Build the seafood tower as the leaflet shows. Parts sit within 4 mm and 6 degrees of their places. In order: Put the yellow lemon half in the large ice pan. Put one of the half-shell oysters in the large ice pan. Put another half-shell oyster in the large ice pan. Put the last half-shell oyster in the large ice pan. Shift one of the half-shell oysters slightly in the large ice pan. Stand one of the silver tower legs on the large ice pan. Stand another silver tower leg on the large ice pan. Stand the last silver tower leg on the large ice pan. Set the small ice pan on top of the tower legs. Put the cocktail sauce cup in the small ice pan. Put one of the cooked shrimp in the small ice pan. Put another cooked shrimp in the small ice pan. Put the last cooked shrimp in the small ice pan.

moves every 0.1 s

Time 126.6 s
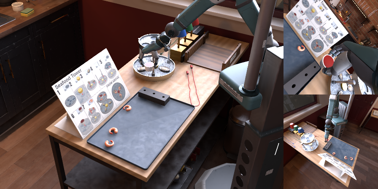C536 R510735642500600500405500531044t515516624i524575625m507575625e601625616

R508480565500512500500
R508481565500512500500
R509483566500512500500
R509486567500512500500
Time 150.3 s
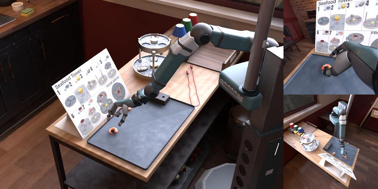C536 R465774570459571443419500558034t515513624i515581626m506543574e565669592

R498511497
R497519495500499500500
R496524494
R497522495
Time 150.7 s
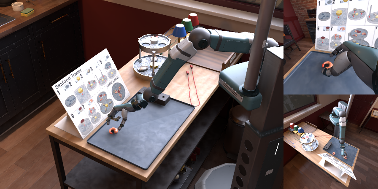C536 R464781568460571442418500557034t515513624i515581626m506543574e563676591

R497515496
R499507498
hold
hold
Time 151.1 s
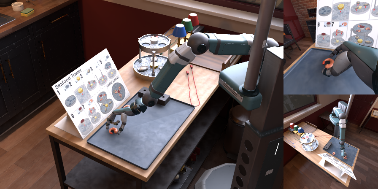C536 R463785567460571442418500557034t515513624i515581626m506543574e563680590

R500500500500500500500t500505500i500495500
hold
Rt500505500i500495500
Rt500504500i500494500
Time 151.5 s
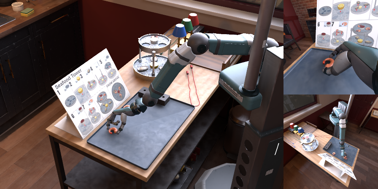C536 R463785567460571442418500557027t515518624i515576626m506543574e563680590

Rt500504500i500494500
Rt499500500i500498500
Rm500500499
hold
Rt500501499i500499499m500500498
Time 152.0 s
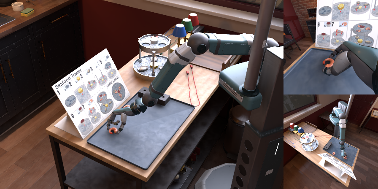C536 R463785567460571442418500557027t515517625i515574626m506543574e563680590

hold
hold
R500499500504497498500
R499498499509494495500
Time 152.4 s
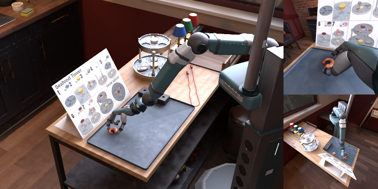C536 R463785567463574444417500555027t515517624i515574625m506543572e563680590

R497497498516489492500
R497497498520484490500
R497497497522481490500
R497497497522479492500
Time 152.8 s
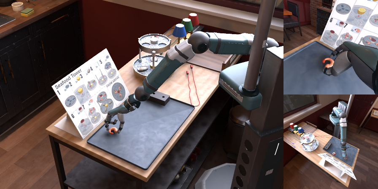C536 R463785566485591461406499535027t515517624i515574625m506543572e563679590

R498498496522477494500
R498498496521476496500
R499499496520475498500
R499499497519475500500
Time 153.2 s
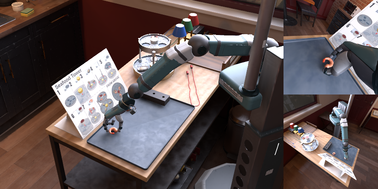C536 R463785566499599487400500500027t515517624i515574625m506543572e563682589

R500499497519474502500
R501500496519474503500
R502501496518474505500
R502500496518474507500
